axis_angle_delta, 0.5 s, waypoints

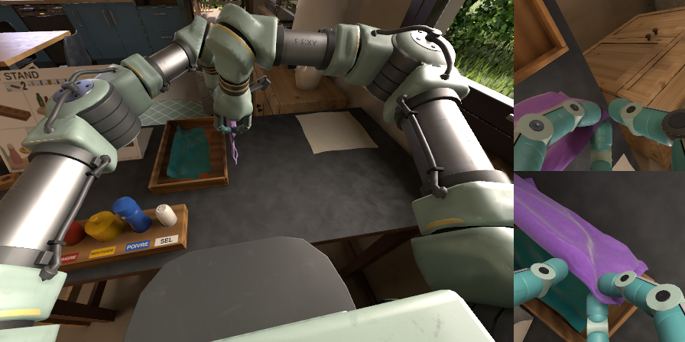R 542 -21 171, 36 9 -93, -93 4 -35, 20, tips 0 -37 147, 8 3 146, -8 3 146. L 765 -20 167, 59 -16 -79, 81 11 58, 7, tips 0 17 147, 8 -3 146, -8 -3 146. Base. Head -10 48. Camera 104 -14 478, 65 -12 -75, -17 -98 0

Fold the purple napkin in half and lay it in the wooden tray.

right position: -0.1 0.6 -3.0; rotation: 0.74 -0.61 -0.26 0.3; gripper: 0.5; thumb: 0.0 0.0 0.0; index: -0.4 0.0 -0.1; middle: 0.4 -0.1 -0.2
left position: 0.0 0.7 -3.4; rotation: -0.80 0.60 -0.05 1.2; gripper: 0.0; thumb: 0.0 0.0 -0.1; index: -0.3 0.1 -0.2; middle: 0.4 0.0 -0.2
base: 0.0 0.0 0.0
head: -0.1 0.0
